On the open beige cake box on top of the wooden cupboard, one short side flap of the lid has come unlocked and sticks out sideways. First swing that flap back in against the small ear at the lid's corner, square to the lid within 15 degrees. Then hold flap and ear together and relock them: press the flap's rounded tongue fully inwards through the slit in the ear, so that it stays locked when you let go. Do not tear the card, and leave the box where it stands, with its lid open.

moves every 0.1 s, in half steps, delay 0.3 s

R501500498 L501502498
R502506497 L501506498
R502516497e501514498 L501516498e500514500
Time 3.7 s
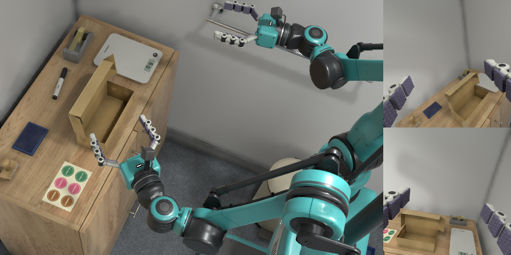C558 R551742482404507526527510596116e644675394 L489758402454507588589497546116e578682325

R501532498e501532498 L501532498e503530500
R503550500e500548500 L502548497e500546500
R503564500e496554509 L502564497e493558503
R504568498e495556511 L504566498e490560503
R501564498e498556506 L503564500e494560501
R501558498e500558500 L503560500e500556500
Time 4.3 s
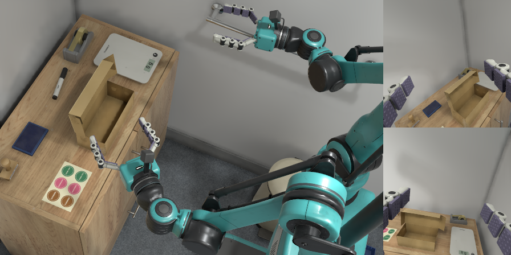C558 R551747482404507526526510596116e643681396 L489764402454507588589497546116e577688326

R501558498e501556498 L501560498e500558500
R502556497e501556498 L501558498e500556500
R502558497e500556500 L501558498e500556500
R501556498e502556497 L501554498e504554498
R503556500e501556498 L501556498e504554498
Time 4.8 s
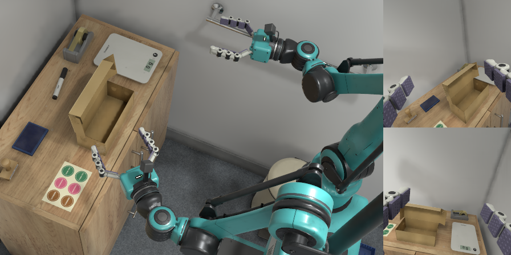C558 R551759482404507526526510596116e643692397 L489776402454507588589497546116e576700326

R503554500e503556495 L502552497e506554499
R503544500e507558483 L501544498e515550496
R501530498e508544481 L501530498e516536494
R502514497
hold
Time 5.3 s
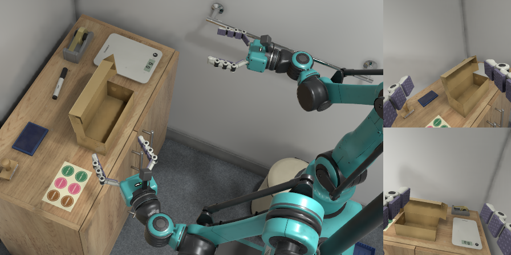C558 R551771482404507526526510596116e643703396 L489788402454507588589497546116e577710326

hold
hold
R485512507497496498483 L503510520502496501488
R470522515492490494465 L506518543503494502476
R445536530485484490500 L506532578505490506500
